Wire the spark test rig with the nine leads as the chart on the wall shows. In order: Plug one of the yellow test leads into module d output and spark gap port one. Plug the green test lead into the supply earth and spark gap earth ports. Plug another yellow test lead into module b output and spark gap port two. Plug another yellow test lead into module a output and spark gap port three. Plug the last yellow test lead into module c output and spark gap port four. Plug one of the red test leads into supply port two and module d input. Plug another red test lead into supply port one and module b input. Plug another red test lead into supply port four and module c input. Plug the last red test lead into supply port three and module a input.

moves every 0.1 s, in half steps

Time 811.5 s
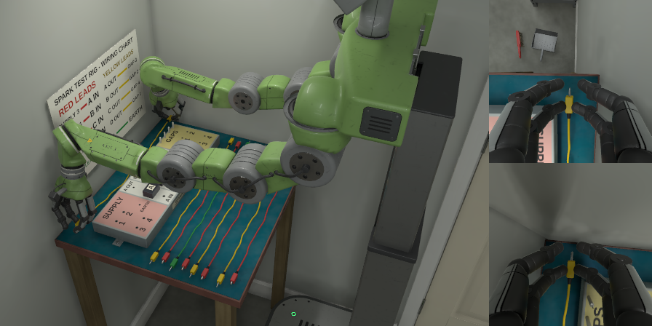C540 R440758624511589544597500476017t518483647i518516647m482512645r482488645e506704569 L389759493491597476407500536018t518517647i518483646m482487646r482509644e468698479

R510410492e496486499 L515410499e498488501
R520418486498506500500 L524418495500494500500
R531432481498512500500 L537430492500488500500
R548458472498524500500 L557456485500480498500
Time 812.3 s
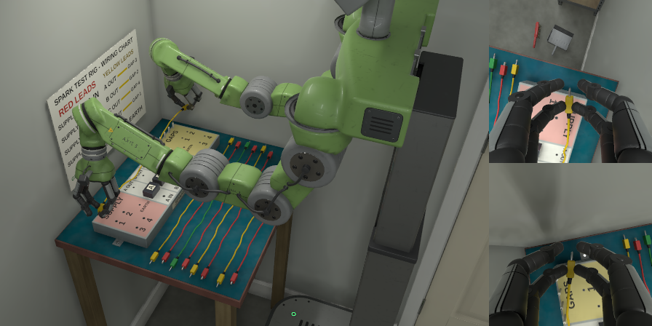C540 R457743613521591537584502446017t518483647i518516647m482512645r482488644e514706566 L410743489496597475400499509018t518517647i518483646m482487646r482509644e480702476

R546532462494540501500 L561532496500466498500
R544536461496542501500 L558536497499466496500
R544536461496540501500 L558536497500466498500
R542536463496536501500 L556536497500470498500
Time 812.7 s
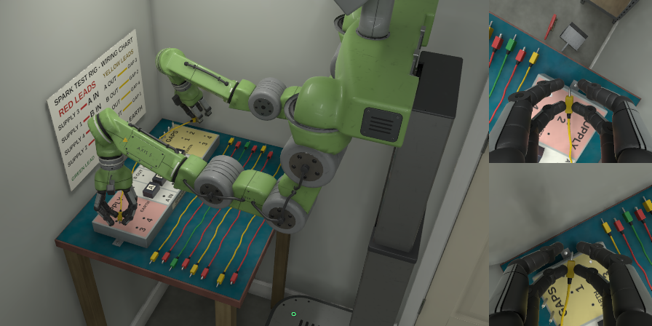C540 R466750606528592527566501425017t518483647i518516647m482512645r482488644e520705564 L422751488503597475401499485018t518517647i518483646m482487646r482509644e489704474

R541536465496532501500 L553536500500474498500
R532534471496522501500 L541532502500480498500
R522530478498514501500 L531530501500488498500
R511522488498508500500 L516522502500494500500
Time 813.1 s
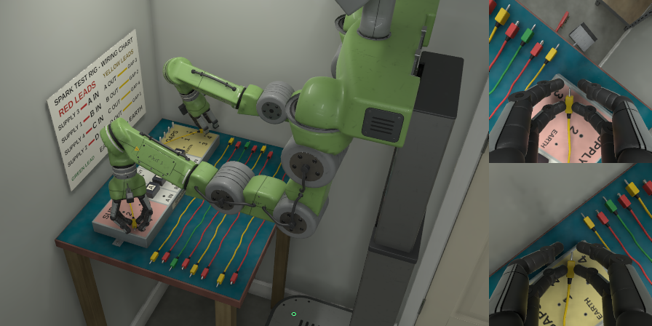C540 R472757600531593521554501416017t518483647i518516647m482512645r482488644e525707562 L430758489506597476404500473018t518517647i518483646m482487646r482509644e495707472

R505514495 L508516500
Re500468500 Le498482501
R502500499 Le496476501
Le496478501
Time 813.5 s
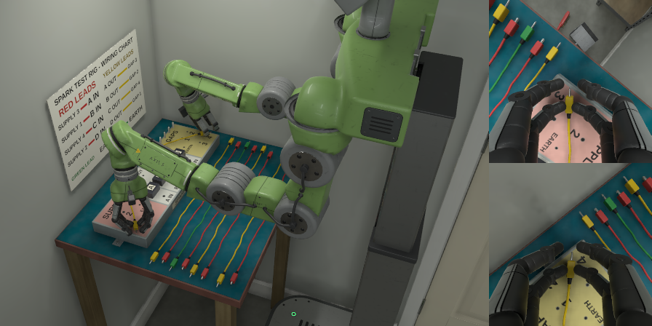C540 R472758600532593520553500415017t518483647i518516647m482512645r482488644e526703562 L430759489507597476404500472018t518517647i518483646m482487646r482509644e496708472

L502498499
Le495482503
hold
R500500500
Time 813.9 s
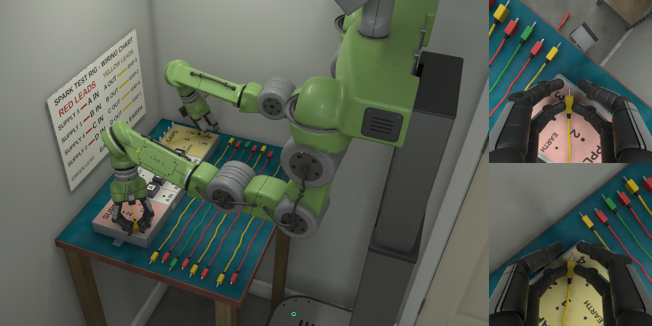C540 R472758600532593520553500415017t518483647i518516647m482512645r482488644e526703562 L430759489507597476404500473018t518517647i518483646m482487646r482509644e496707472

L502500499500500500500
R502498500
R502498500
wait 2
Rm500495498r500505498 Lm500508497r500493497
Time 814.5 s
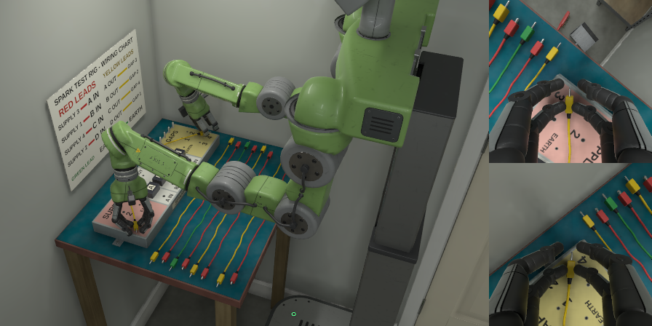C540 R472759600532593520553500415017t518483647i518516647m482512645r482488644e525704562 L430759489507597476404500473018t518517647i518483646m482487646r482509644e496707472

Rm500499500r500501500 Lm500501500r500499500
Rt500499500i500501500m500501500r500499500 Lt500501500i500499500m500499500r500501500
Rt500498500i500502500m500502500r500498500 Lt500502500i500498500m500499500r500502500
Rt500497500i500503500m500502500r500498500 Lt500503500i500497500m500498500r500502500
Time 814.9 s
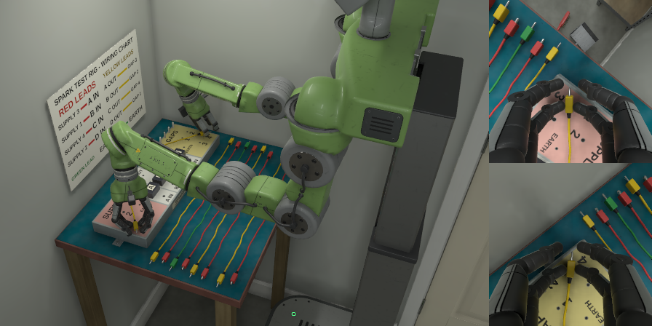C540 R472759600532593520553500415019t518482647i518517647m482514645r482486645e525704562 L430759489507597476404500473020t518518647i518482646m482485647r482512644e496707472

Lr500502500
Rm500502500
Rm500503501r500498501 Lm500497500r500503501
Rm500504501r500497501 Lm500497500r500505501
Rr500496501 Lm500497500r500505502
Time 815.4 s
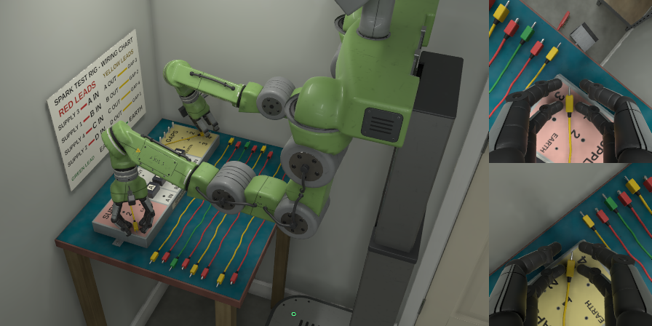C540 R472759600532593520553500415023t518480647i518519647m482517646r482484646e525704562 L430759489507597476404500473024t518520647i518480647m482482647r482516645e496707472

Rr500497501 Lr500505501
Rm500502500 Lr500503501
R500498498502500499500 L502498500496500499500
R499498496505498495500r500499500 L501496502490502498500
R497498495509496488500 L499496506482504496500
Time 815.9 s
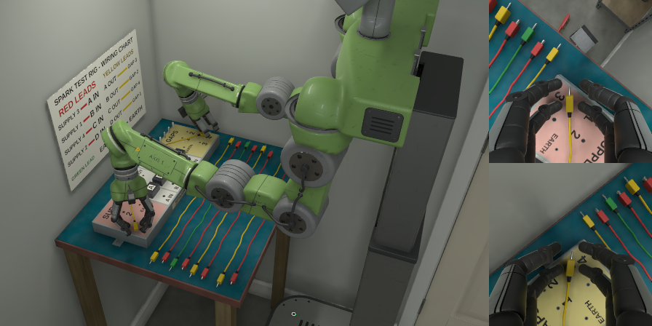C540 R472758600533592522554501416023t518480647i518519647m482519646r482481646e525703561 L430759489507596473404500473024t518520647i518480647m482480647r482519646e495706473

R495498495513494480500 L498496510473506493500r500501500
R493498494513494479500 L497496512465506494500
R492500492516494477500 L499496512463508493500
R492500492516494477500 L499498512463508493500
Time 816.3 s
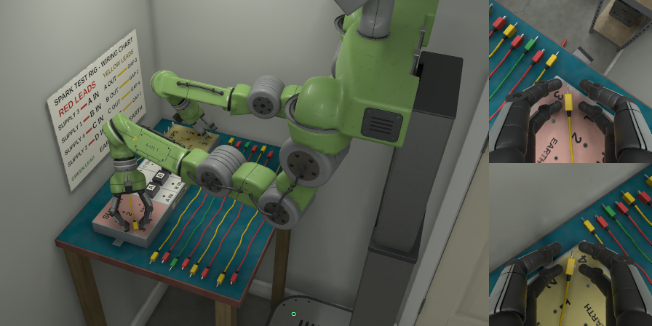C540 R471758599545583532557501418023t518480647i518519647m482520646r482481646e517701559 L429758491511586451403500478024t518520647i518480647m482480647r482520646e489701482

R494500490516492477500 L499498512465506494500
R496500491515492481500e477494492 L500500510470506495500e470488546
R498502493510494486500m500500501 L501500506479506495500
R499502496506498491500 L503500503486504497500
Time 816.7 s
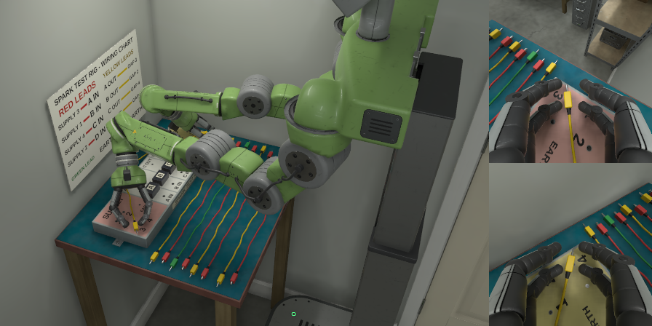C540 R469758598554572543562500421023t518480647i518519647m482519646r482481646e510699557 L429758493513572432402501482024t518520647i518480647m482480647r482520646e483698491

Rr500500501
hold
R502502499500500500500
hold
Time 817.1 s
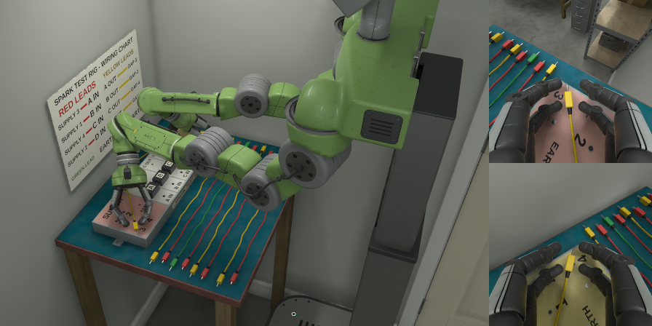C540 R469758598556570544562500421023t518480647i518519647m482519647r482481647e509699557 L429758493513571430402500483024t518520647i518480647m482480647r482520646e482697492

hold
Lm500499500
L500498498
L498500500
Rm500501500r500499500
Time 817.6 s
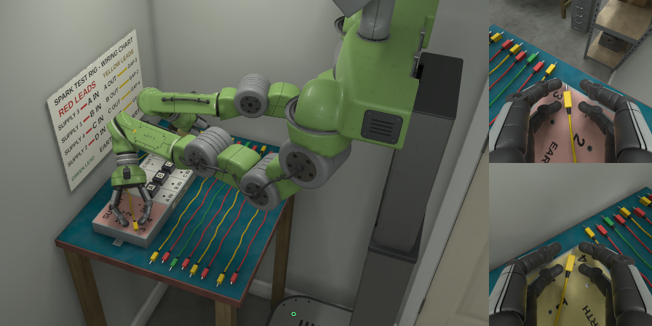C540 R469758598556570544562500421023t518480647i518519647m482519647r482481647e509698557 L428758493513571430402501483024t518520647i518480647m482479647r482520646e482697492

hold
Rr500499499 Lm500501500
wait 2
R504500499 L503500495
R506500499r500500501 L504498493
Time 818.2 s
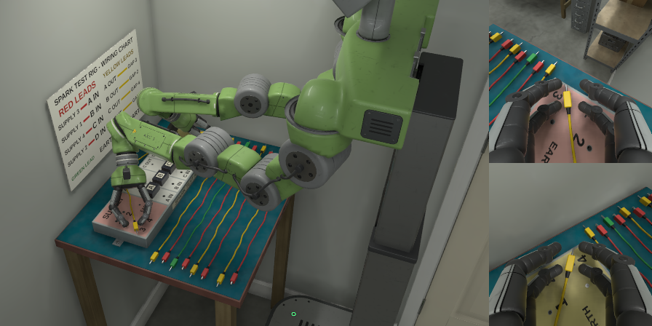C540 R469758598556570544562500421023t518480647i518519647m482519646r482480646e509699557 L428758493513571431402501483024t518520647i518480647m482480646r482520646e482697492

L504498493m500501500
hold
Rr500501500
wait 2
R506498499
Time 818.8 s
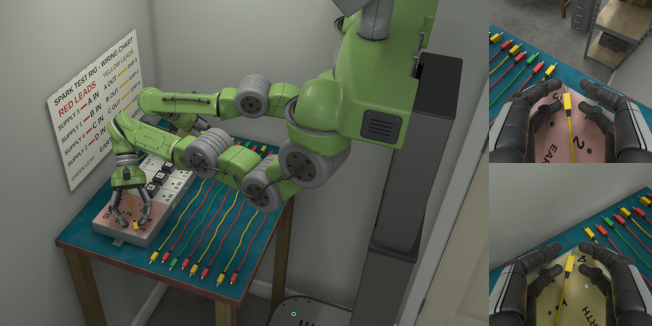C540 R469758598556570544562500421023t518480647i518519647m482519646r482480647e509699557 L428758492513571431402501483024t518520647i518480647m482480646r482520646e483698492

R506496499
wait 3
Rm500499500
hold
R504498499
